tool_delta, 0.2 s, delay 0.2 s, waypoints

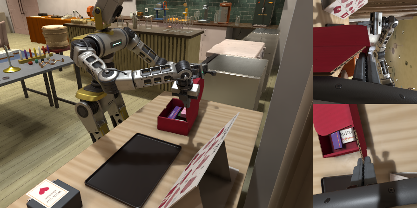R 142 461 919, 17 91 39, 92 -1 -39, 2. L 213 434 1187, -39 0 -92, -24 -96 10, 2. Base. Camera 1445, 0 45 89, 100 0 0

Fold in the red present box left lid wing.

R499501499501500501498 L497496454505493508532 B500500500
